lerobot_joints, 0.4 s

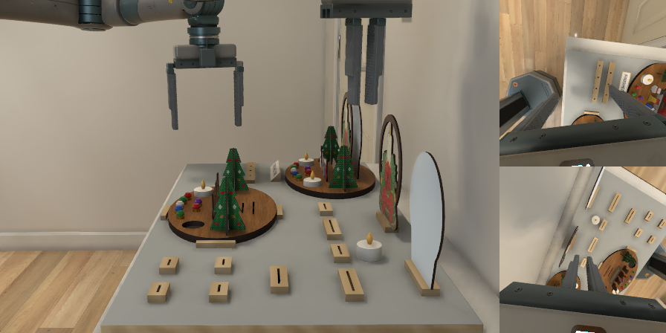R joints 88 32 -74 62 -98 102 -52, 758 -303 230, -1 0 -100, -99 14 1, 18. L joints 83 27 -85 91 -96 93 -37, 649 122 136, 0 0 -100, 98 -17 0, 128. Torso joints 714. Camera 247 -1041 343, 39 89 -24, 92 -40 -2
{"right_j1.pos": 88.0, "right_j2.pos": 31.7, "right_j3.pos": -74.0, "right_j4.pos": 62.4, "right_j5.pos": -98.4, "right_j6.pos": 102.5, "right_j7.pos": -52.5, "right_grip.pos": 14, "left_j1.pos": 83.3, "left_j2.pos": 27.3, "left_j3.pos": -84.6, "left_j4.pos": 91.0, "left_j5.pos": -96.2, "left_j6.pos": 92.5, "left_j7.pos": -36.8, "left_grip.pos": 100, "t1.pos": 714.0}

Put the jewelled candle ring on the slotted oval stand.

{"right_j1.pos": 90.4, "right_j2.pos": 25.1, "right_j3.pos": -74.7, "right_j4.pos": 45.6, "right_j5.pos": -100.9, "right_j6.pos": 101.0, "right_j7.pos": -46.0, "right_grip.pos": 14, "left_j1.pos": 83.3, "left_j2.pos": 27.4, "left_j3.pos": -84.5, "left_j4.pos": 91.0, "left_j5.pos": -96.1, "left_j6.pos": 92.5, "left_j7.pos": -36.8, "left_grip.pos": 100, "t1.pos": 714.0}
